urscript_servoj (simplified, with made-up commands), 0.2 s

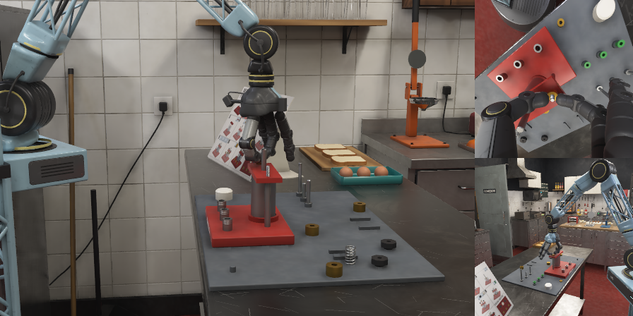R joints 46 23 0 111 0 46 -64, 473 -429 166, 0 0 -100, 95 31 0, 10, tips 0 -20 159, 30 108 170, 0 14 161, -30 95 176. Torso joints 528. Base. Camera -505 -1506 465, 63 75 -20, 77 -64 0
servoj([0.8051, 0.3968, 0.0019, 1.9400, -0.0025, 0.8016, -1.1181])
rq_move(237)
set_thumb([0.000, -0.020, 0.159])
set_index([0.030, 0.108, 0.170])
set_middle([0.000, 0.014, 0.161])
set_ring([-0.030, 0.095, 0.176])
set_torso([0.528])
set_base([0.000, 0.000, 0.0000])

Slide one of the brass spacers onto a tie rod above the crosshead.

servoj([0.8050, 0.4002, 0.0018, 1.9423, -0.0024, 0.7947, -1.1183])
rq_move(255)
set_thumb([0.000, -0.015, 0.156])
set_index([0.030, 0.109, 0.170])
set_middle([0.000, 0.007, 0.157])
set_ring([-0.030, 0.096, 0.176])
set_base([0.000, 0.000, -0.0001])
